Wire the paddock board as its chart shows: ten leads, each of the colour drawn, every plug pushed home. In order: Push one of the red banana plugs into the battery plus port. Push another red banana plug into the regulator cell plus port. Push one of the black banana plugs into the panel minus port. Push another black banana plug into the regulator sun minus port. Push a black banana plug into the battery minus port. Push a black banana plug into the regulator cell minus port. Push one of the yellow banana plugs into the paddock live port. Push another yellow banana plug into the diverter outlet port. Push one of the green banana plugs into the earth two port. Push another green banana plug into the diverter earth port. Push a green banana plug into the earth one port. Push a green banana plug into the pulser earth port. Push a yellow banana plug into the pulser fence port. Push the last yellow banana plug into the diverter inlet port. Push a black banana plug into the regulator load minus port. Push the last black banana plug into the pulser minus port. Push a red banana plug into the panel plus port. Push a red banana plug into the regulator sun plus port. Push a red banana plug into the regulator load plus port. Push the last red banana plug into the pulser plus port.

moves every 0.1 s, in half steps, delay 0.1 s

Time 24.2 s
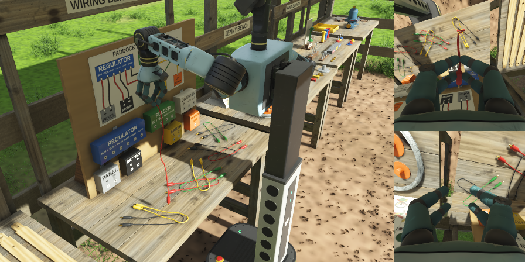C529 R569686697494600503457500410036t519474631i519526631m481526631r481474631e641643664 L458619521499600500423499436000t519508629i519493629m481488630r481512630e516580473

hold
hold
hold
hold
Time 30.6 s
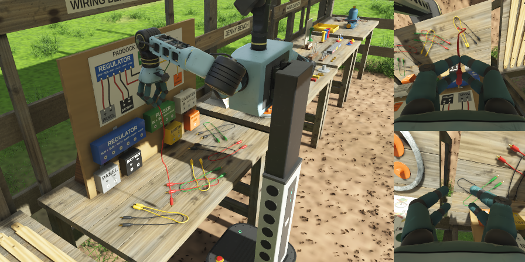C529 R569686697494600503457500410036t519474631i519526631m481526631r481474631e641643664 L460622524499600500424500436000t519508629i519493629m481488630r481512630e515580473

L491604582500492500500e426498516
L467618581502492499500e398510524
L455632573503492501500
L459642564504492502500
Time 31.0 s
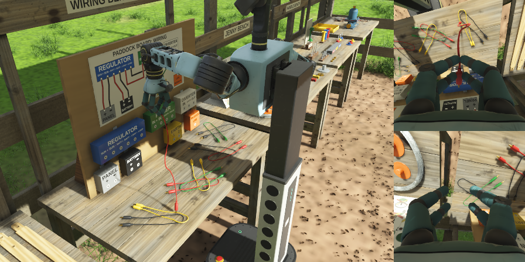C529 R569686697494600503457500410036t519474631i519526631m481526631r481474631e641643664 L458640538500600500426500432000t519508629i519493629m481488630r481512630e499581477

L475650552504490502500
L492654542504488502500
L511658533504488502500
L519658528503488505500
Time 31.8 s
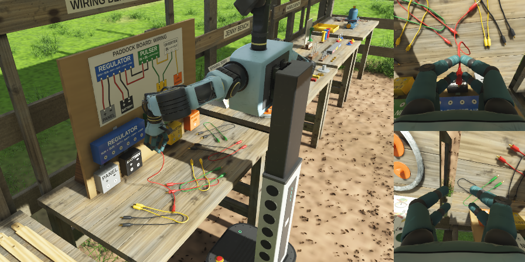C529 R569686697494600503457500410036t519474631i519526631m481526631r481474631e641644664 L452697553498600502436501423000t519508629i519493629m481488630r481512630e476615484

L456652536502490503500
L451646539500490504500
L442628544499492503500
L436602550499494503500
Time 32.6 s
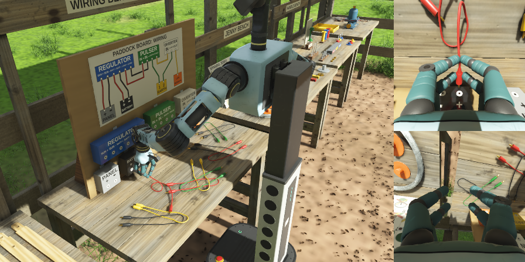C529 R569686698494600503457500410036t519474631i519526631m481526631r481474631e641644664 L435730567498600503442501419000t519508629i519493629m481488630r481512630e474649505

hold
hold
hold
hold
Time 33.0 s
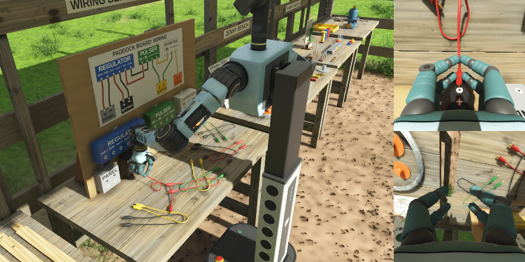C529 R569686697494600503457500410036t519474631i519526631m481526631r481474631e641644664 L433730567497600502442500419000t519508629i519493629m481488630r481512630e474649506

hold
hold
L501500497
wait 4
L498498501500498500500
L495498503499496498500
L492498507496496498500
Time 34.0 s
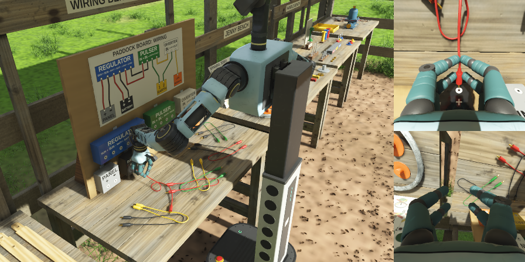C529 R569686697494600503457500410036t519474631i519526631m481526631r481474631e641644664 L433730567497600502442500418000t519508629i519493629m481488630r481512630e474649506

L491498508
L491500508
L491500505
L491498505
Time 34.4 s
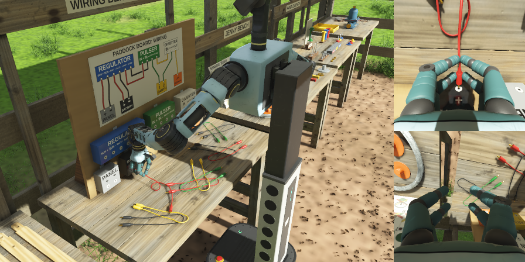C529 R569686698494600503457500410036t519474631i519526631m481526631r481474631e641644664 L431730569498600501443499418000t519508629i519493629m481488630r481512630e473650509

L491498505
hold
L497500502
hold
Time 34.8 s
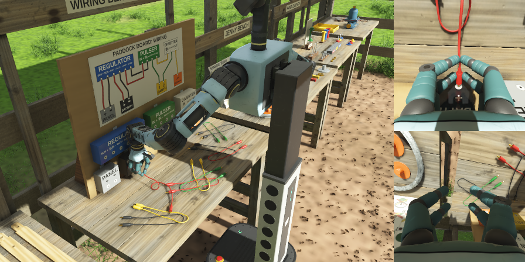C529 R569686697494600503457500410036t519474631i519526631m481526631r481474631e641644664 L430730570498600501443499418000t519508629i519493629m481488630r481512630e473651510

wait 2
Lt500481489i500528481m500531481r500468480
L497500502t500480489i500529480m500533480r500467479
L491500505503500501500t500480488m500533479
L489500509i500530479r500467478
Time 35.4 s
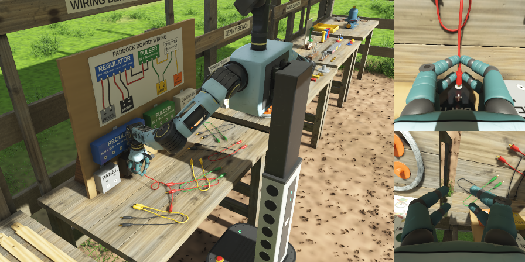C529 R569686697494600503457500410036t519474631i519526631m481526631r481474631e641644664 L429731570498600501443500418000t518508629i519494629m481489630r481511630e472651511

L487500510
L487500510
L487500510
L485500509
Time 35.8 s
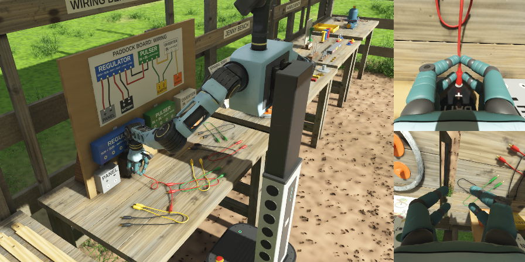C529 R569686697493600503457500410036t519474631i519526631m481526631r481474631e641643664 L428731571498600501443500418000t518508629i519494629m481489630r481511630e472651513

L483500510
hold
R498500501
hold
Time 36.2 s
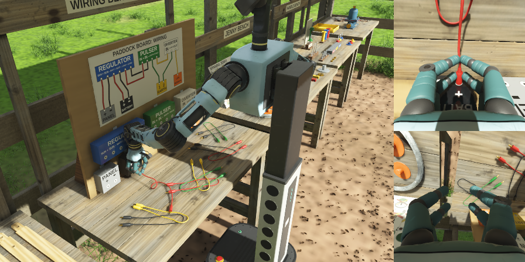C529 R569686697493600503457500410036t519474631i519526631m481526631r481474631e641643664 L427731572498600501443500418000t518508629i519494629m481489630r481511630e472652514

hold
hold
L497500499t500482489i500528481m500531480r500468480
L505498492t500491495i500516491m500520490r500480490
L507496491t500504501i500497500m500502499r500498499
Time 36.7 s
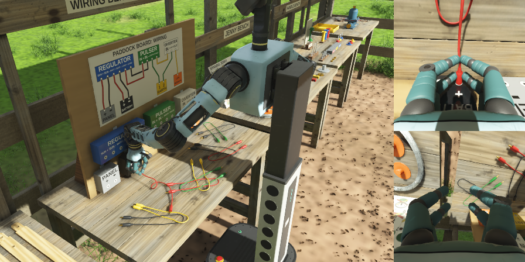C529 R569686697494600503457500410036t519474631i519526631m481526631r481474631e641644664 L427731572498600502443500418000t519508629i519494629m481489630r481512630e472651513

L508492490t500511502i500487502m500492501r500508501
L520480483t500512502i500485502m500492501r500509501
L536464474500496500500m500492501r500508501
L557456459500476500500t500503500i500495501m500497500r500503500
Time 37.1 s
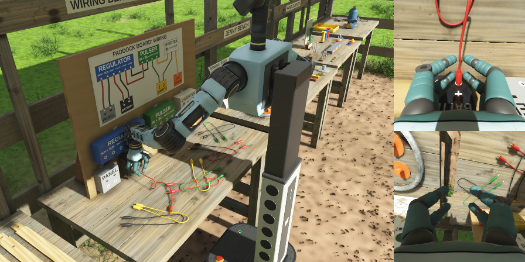C529 R569686698494600503457500410036t519474631i519526631m481526631r481474631e641644664 L429729570498600502443500418020t519519631i519483630m481482631r481518631e473649508

L574458449500452500500t500505500i500494500m500494500r500506500
L583470441499426498500t500506500i500494500m500494500r500506500e521450422
L581480437501408497500t500505500
L577490438501398497500
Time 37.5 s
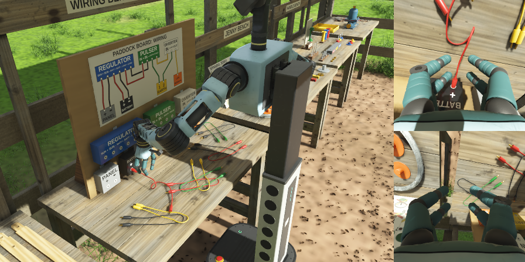C529 R569686697494600503457500410036t519474631i519526631m481526631r481474631e641643664 L441722562497600501470500405033t519525631i519476631m481476631r481524631e476641495

L571494439501394497500
L565496440501392497500
L559496444501392497500
L555496444501392497500
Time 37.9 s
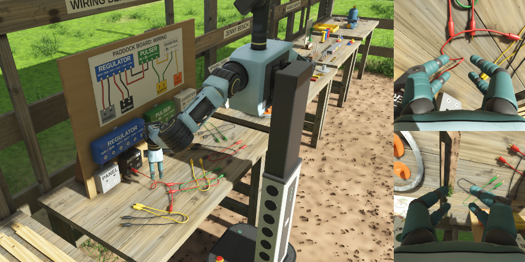C529 R569686697494600503457500410036t519474631i519526631m481526631r481474631e641643664 L454721550498600500540501408036t519526631i519474631m481474631r481526631e479632486

L554494442501392497500
L554494435501392497500
L557496431501396497500
L554504430502404499500
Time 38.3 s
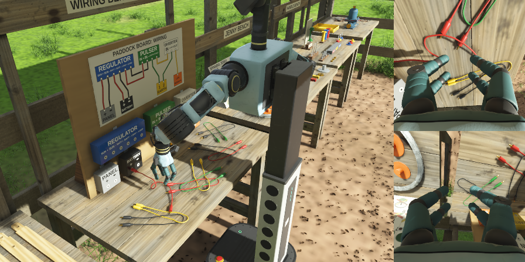C529 R569686697494600503457500410036t519474631i519526631m481526631r481474631e641643664 L464720540499600499587501450036t519526631i519474631m481474631r481526631e479617482

L550514435500418500500
L535530453499440498500
L520542474499462498500
L507536489
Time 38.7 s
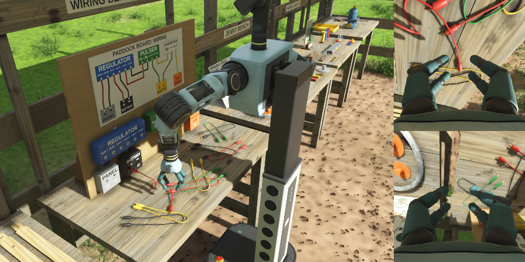C529 R569686697494600503457500410036t519474631i519526631m481526631r481474631e641643664 L470723532500600499599500486036t519526631i519474631m481474631r481526631e478612482

hold
L502506499
hold
hold
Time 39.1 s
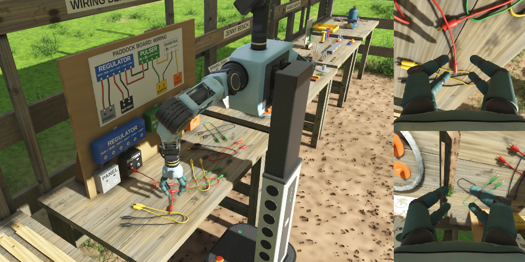C529 R569686697494600503457500410036t519474631i519526631m481526631r481474631e641643664 L471727531500600499600500491036t519526631i519474631m481474631r481526631e479614482

hold
hold
L502494511502512499500
L504490526503528501500
L506486538503550501500
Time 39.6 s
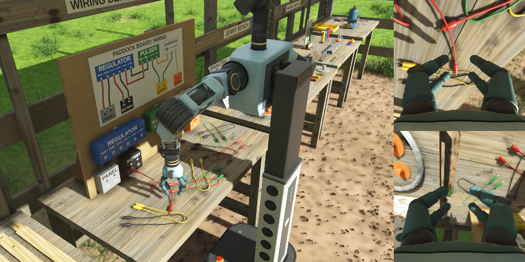C529 R569686697494600503457500410036t519474631i519526631m481526631r481474631e641643664 L471726533500600499598500481036t519526631i519474631m481474631r481526631e479615482

L509484546500568500500
L510482548500582500500
L510482548500592500500
L512484547502598499500
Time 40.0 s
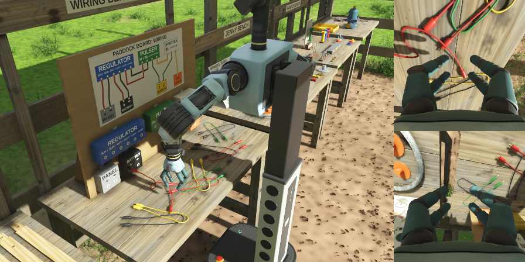C529 R569686697494600503457500410036t519474631i519526631m481526631r481474631e641643664 L472723542500600500578500437036t519526631i519474631m481474631r481526631e480620482

L509486546502598499500
L508494544502590499500
L506506541500578500500
L503522528500554500500
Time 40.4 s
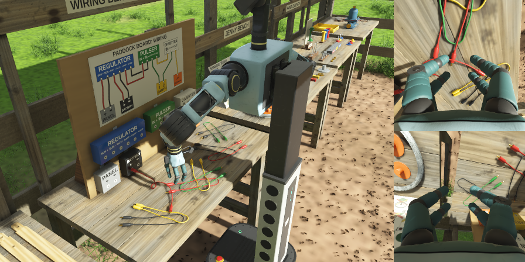C529 R569686697494600503457500410036t519474631i519526631m481526631r481474631e641643664 L473722548500600500540500409036t519526631i519474631m481474631r481526631e481628483

L501534513500532500500
L502528503500516500500
L502516499
hold
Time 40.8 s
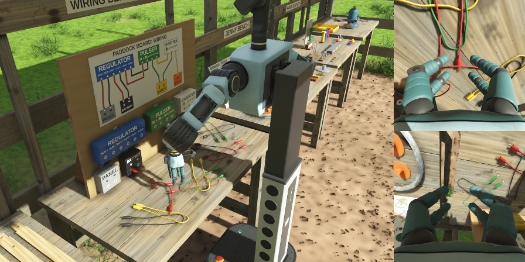C529 R569686697494600503457500410036t519474631i519526631m481526631r481474631e641643664 L473727550501600500526500403036t519526631i519474631m481474631r481526631e482634485

hold
hold
L489478497
L477454493
L463424489
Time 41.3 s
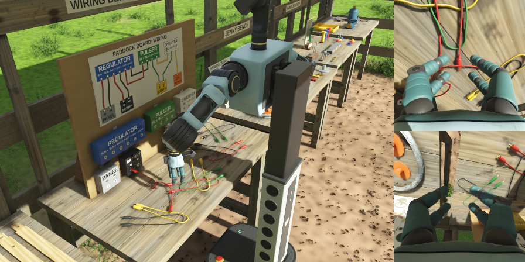C529 R569686697494600503457500410036t519474631i519526631m481526631r481474631e641643664 L471723550500600500526500403036t519526631i519474631m481474631r481526631e481631484

L458410488
L461412489501500502500
L469428491
L480456493
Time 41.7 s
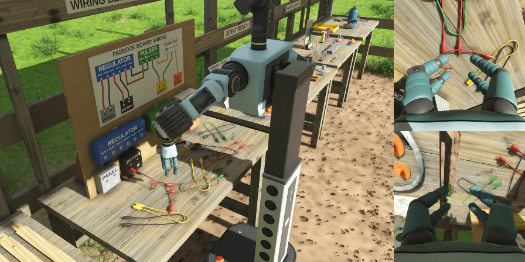C529 R569686697494600503457500410036t519474631i519526631m481526631r481474631e641643664 L465710548499600500526501403036t519526631i519474631m481474631r481526631e478616483

L491478496
hold
hold
L502500499
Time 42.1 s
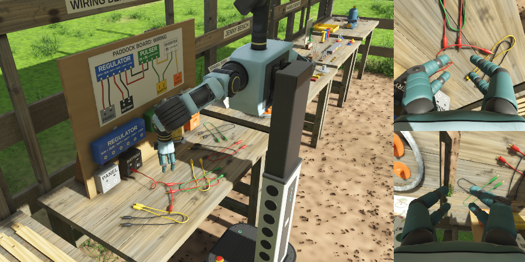C529 R569686697494600503457500410036t519474631i519526631m481526631r481474631e641643664 L463707548500600500526501403036t519526631i519474631m481474631r481526631e477613483

L502502496500498500500
L506508487500486500500
L509514476497472499500
L512522462497450499500
L513528455500432500500
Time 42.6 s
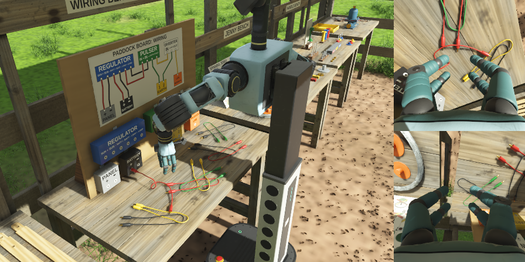C529 R569686697494600503457500410036t519474631i519526631m481526631r481474631e641643664 L465710544500600499544499410036t519526631i519474631m481474631r481526631e477611483

L512532451500416500500
L511532449500406500500
L510534447500402500500
L510536447500402500500
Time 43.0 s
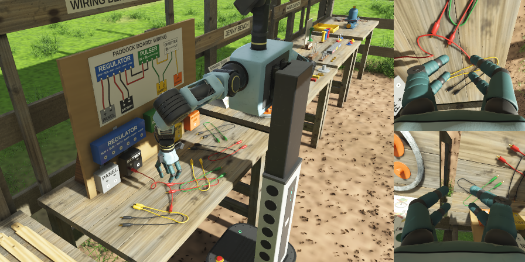C529 R569686697494600503457500410036t519474631i519526631m481526631r481474631e641643664 L467716535500600500585500447036t519526631i519474631m481474631r481526631e477607483

L507542449500408500500
L506546455500420500500
L504550467500444500500
L503548482500466500500
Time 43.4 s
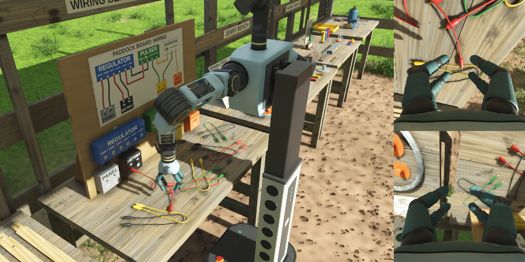C529 R569686697494600503457500410036t519474631i519526631m481526631r481474631e641643664 L467723528500600500599499486036t519526631i519474631m481474631r481526631e478608482

L501534495
hold
hold
L502500499
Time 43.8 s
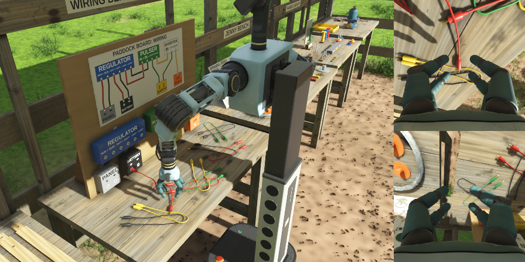C529 R569686697494600503457500410036t519474631i519526631m481526631r481474631e641643664 L467727528500600500600500492036t519526631i519474631m481474631r481526631e478612482

hold
L502502499t500494500i500505500m500506500r500494500
L500512500t500498500i500502500m500503500r500497500
L500526500t500492498i500512497m500513497r500488497
L502540499501500502500t500495500i500504500m500505500r500495500
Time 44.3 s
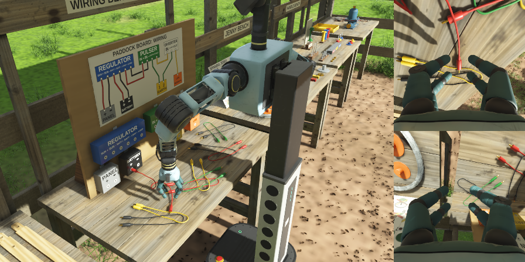C529 R569686697494600503457500410036t519474631i519526631m481526631r481474631e641643664 L467729528500600500600499492028t519522631i519478630m481479631r481521631e479614482

L501550497i500503500m500504500r500496500
L501550497t500497501i500502501m500502501r500498501
L502546499i500503501
L502538499t500497499i500504499m500505499r500495499
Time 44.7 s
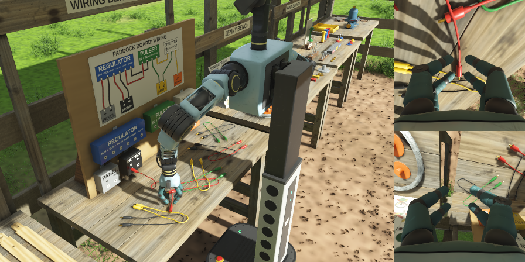C529 R569686697494600503457500410036t519474631i519526631m481526631r481474631e641643664 L467739527500600500600500492017t519516631i519483631m481484631r481516631e480623482

L503530501t500489496i500515494m500516494r500484494
L502520499t500496499i500505498m500505498r500495498
L500514500t500502502i500497502m500496502r500504502
L500510500t500506502m500492503r500507503
